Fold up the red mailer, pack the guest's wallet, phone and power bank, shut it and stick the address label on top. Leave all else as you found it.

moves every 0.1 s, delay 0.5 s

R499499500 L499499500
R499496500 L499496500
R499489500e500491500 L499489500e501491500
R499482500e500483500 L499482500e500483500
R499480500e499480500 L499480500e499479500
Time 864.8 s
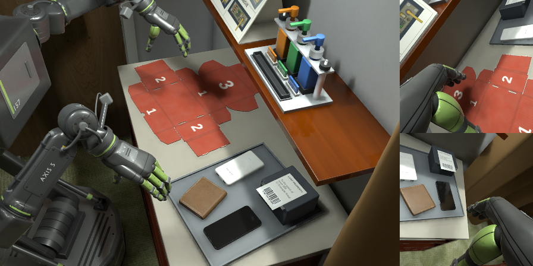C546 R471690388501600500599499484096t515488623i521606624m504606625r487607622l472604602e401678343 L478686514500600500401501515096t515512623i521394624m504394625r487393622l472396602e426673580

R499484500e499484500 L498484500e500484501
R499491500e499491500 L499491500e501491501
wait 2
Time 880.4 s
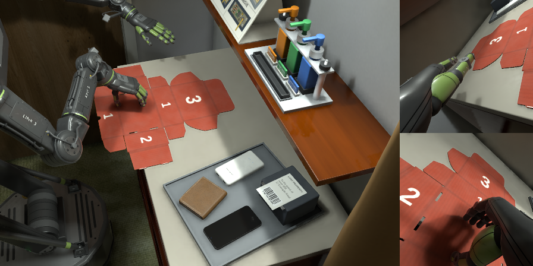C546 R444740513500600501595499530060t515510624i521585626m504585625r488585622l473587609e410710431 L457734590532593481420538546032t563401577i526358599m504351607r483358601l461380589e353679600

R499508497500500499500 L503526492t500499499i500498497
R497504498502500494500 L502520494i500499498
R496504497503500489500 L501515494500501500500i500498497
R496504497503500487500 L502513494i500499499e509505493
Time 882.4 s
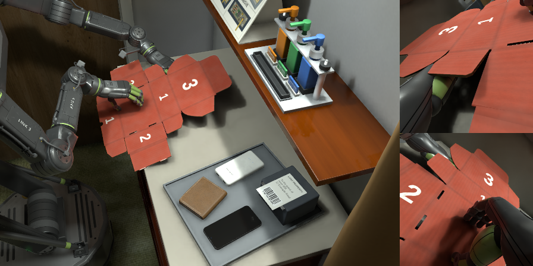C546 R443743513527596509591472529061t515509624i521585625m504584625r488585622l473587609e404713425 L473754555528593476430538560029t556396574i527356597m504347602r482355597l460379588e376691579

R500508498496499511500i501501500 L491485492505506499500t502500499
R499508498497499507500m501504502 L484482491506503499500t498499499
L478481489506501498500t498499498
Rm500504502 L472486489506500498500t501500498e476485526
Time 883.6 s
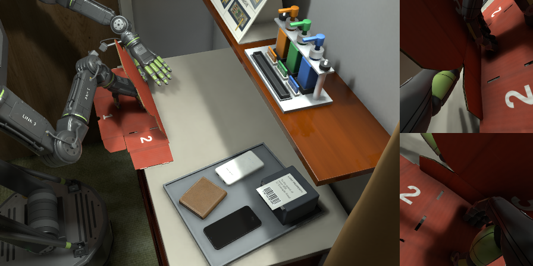C546 R443743513501600500595499530060t515510624i522585625m504584626r488585622l473587609e409710430 L458743550532594493442525578028t550394574i527356597m504347602r482355597l460379588e365679595

Rt501500500m500507500 L519503504496501502500t512504500
Rm500508500 L534506512493500504500t510504500
R501504498 L538513517491498503500t508504500
L529520521492496502500t507503500
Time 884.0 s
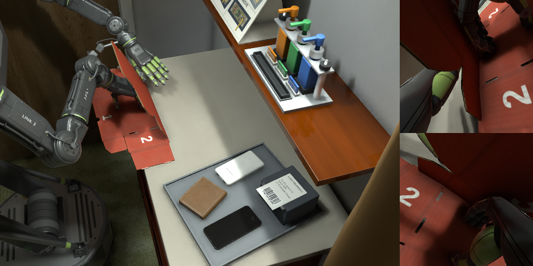C546 R443743513502600500595498531060t515509624i521585625m504583626r488585622l473587609e409710430 L456743549532595494442525577027t547394574i527356597m504347602r482355597l460379588e363678597

L512522528494493502500
L498517535496491502500t498499501
Rt500501500i500501500 L488508539498492502500t493497501l500498497
Rt500501501m500505502 L484501540499494502500t492497501e488494513
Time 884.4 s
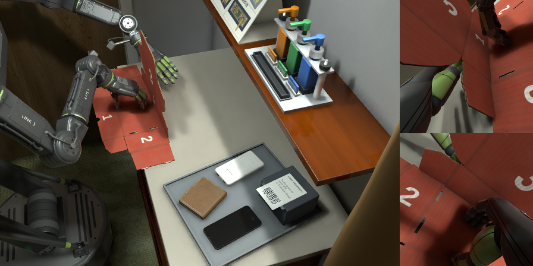C546 R443743513501600500595499531061t515509624i521584625m504584625r488585622l473587609e409710430 L466745552527595485441529575031t558397574i527356597m504347602r482355597l460379587e369682591

Rt500501501m500504502 L482498541500495503500
R500501497499499501500t500492500i501510500m500513501r500508500l500504499 L480493540502495504500
R501494496500496501500t500488500m500517500r500510500l500506499 L474484534506494508500
R502488495500492501500i500508500m500518500 L467478527509494512500
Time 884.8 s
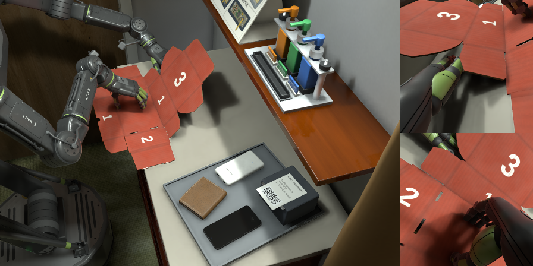C546 R443743513501600501595499531061t515509624i521584625m504586625r488585622l473587609e409710430 L470753565526594479432533566032t563399574i527356597m504347602r482355597l460379587e376688582

R503489495500488500500t500496500m500504499l500503499 L460477515509494512500
R503495494500486500500m500495500l500503499 L454482501507494509500
R503499493500486500500m500492500 L451489487504494506500e459471522
R504499494501486500500 L450494477502494504500
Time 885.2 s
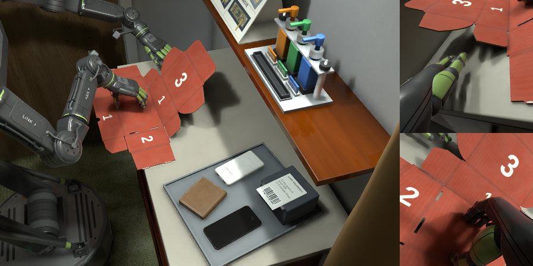C546 R443743513500600500595500532069t515506625i521589625m504591626r488589622l473589609e410710430 L461752583522596482426528560030t556396575i527356597m504347602r482355597l461379588e369685589

R504499494501485500500 L451495474501494503500
R504500494500485500500m500499500 L452496473501495502500
R504500494500486500500 L453498470500495502500
R504500494501486500500 L455500467499495501500
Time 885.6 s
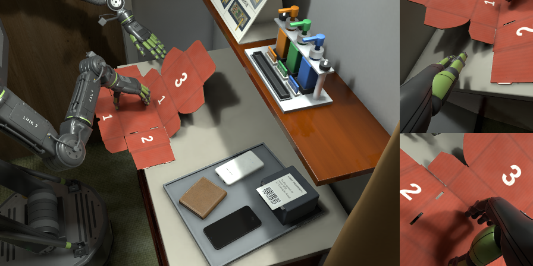C546 R445740511500600499588500548083t515499625i521594625m504599625r488595622l473595607e413708425 L443744589508600496417509555030t556396575i527356597m504347602r482355597l461379588e353673603

R503499495501486500500e510488487 L460502465499495499500
R503499495500487500500 L464503464499495498500e476503497
R504499494500487500500 L466504464499495498500e478507496
R503500494500487500500 L466505466499495498500e482508495
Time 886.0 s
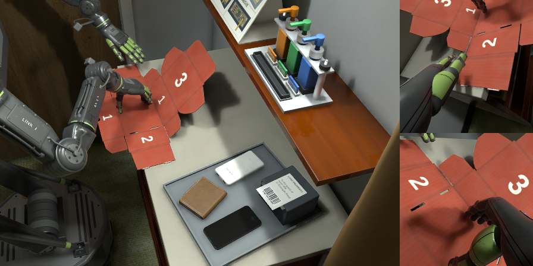C546 R447740509500600500576500565081t515499625i521594625m504595625r488595622l472596607e417705418 L424743580505600499413505549030t556396575i527356597m504347602r482355597l461379588e336662608

R503500495500487500500 L465504464499495498500
R503500495501486501500 L463505462499495498500
R504499494501486500500 L464505460499495497500
R504500493500486500500 L465506458499496497500
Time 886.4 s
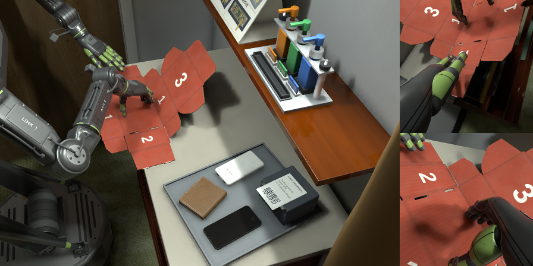C546 R449740507500600500559500581081t515499625i521594625m504595625r488595622l473596607e421700413 L405744563507600498409507541030t556396575i527356597m504347602r482355597l461379588e325659608

R503500494500486500500 L474506455499496496500
R504499495500486500500 L486506451499497495500
R504499494500485500500 L497506448498499495500
R504500494500485500500 L504507447498500495500
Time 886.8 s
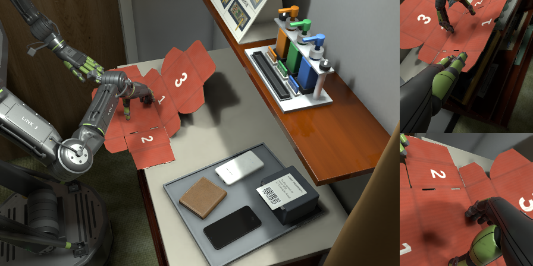C546 R450740506500600500544500590081t515499625i521594625m504595625r488595622l473596607e424696409 L391746549510599497407510535030t556396575i527356597m504347602r482355597l461379588e317663606

R503500494501486500500 L508508447499500494500e500548460
R504499494501486500500 L509507447498500494500
R504500494500485500500 L509507447498500494500
R503500495500485500500 L508507448498500494500
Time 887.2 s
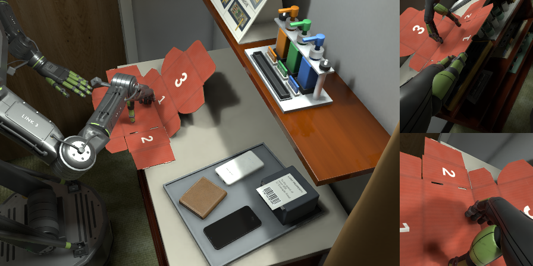C546 R452741503500600500521500598081t515499625i521594625m504595625r488595622l473596607e427692407 L381750526517598495406518529030t556396575i527356597m504347602r482355597l461379588e310678597

R502499497500490500500 L505504463
R500499498500496500500 L502501485
hold
hold
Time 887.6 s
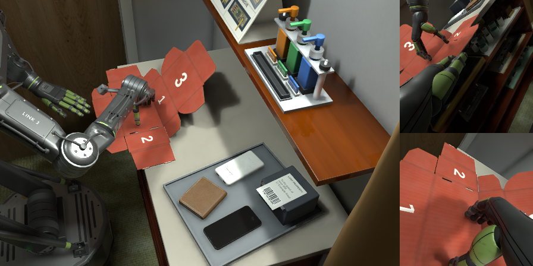C546 R454741501500600500499500600081t515499625i521594625m504595625r488595622l473596607e429688407 L385753503525596492408526529030t556396575i527356597m504347602r482355597l461379588e309699580

hold
L499499500
hold
L499500500
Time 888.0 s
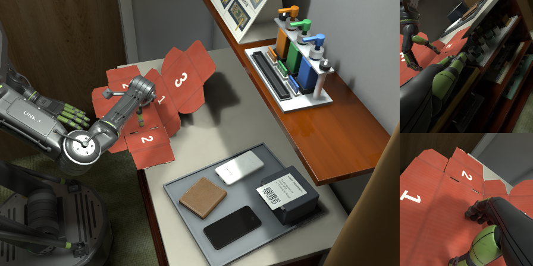C546 R455741499500600500486500599081t515499625i521594625m504595625r488595622l473596607e431687408 L387755490529595492409530528030t556396575i527356597m504347602r482355597l461379588e309709565

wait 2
R499503500500499500500 L502512496499499497500
R498506500500497500500 L505524491498497494500e497507484
R497508500500496500500 L506529488498496493500
R497507500500497500500 L508526489499497493500
R497506499 L518517498
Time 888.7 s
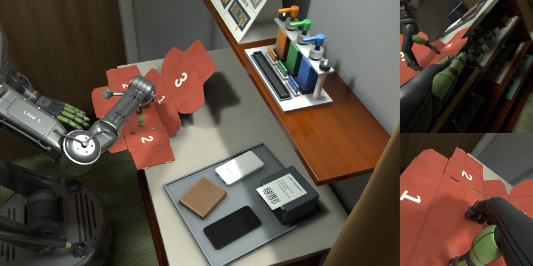C546 R455741499500600500487500599081t515499625i521594625m504595625r488595622l473596607e431687408 L387755491529595491409531528030t556396575i527356597m504347602r482355597l461379588e309708566

R497505499499499500500 L528505508
L526490510499500500500
L517479506
Rt500501500 L510470504e511499512
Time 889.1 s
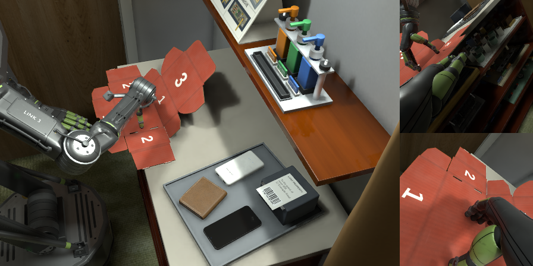C546 R455743500500600501483499599080t515499625i521594625m504594625r488595622l473596607e431688409 L390764488536593490411537524030t556396575i527356597m504347602r482355597l461379588e307711560

Rm501502501 L509464504501500500500e512498512
L514463507501500502500r500499498e518499511
Rt501502500 L520465509501499505500m500499498e527501510
Rm501503501 L525469511503499510500m500498498r499497496
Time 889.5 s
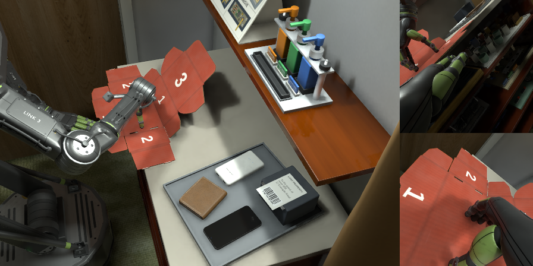C546 R454743500500600501482499598080t515499625i521594625m503594625r488595622l473596607e430688409 L398768489540591491412541523030t556396575i527356597m504347602r482355597l461379588e312713558

Rt501503500 L528474512504500513500m499497496r497494493
L531484513504501514500r496492492
R498507499 L531492513503500512500m499498497r496491491
Rt500501500 L520498509502499507500m499500500r495493492
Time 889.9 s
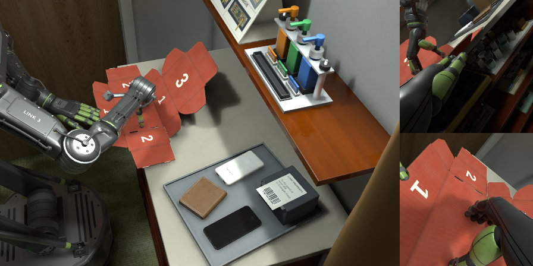C546 R454742500501600500482500598081t515498624i521594625m504593625r488595622l473596607e431688410 L404753491537592490411539523029t556396575i527356597m505348604r484359602l461379588e318713563

L508499504m500501501
L501500502500499501500r496498496
Rm500503501 Lr496498497
Lr496497496
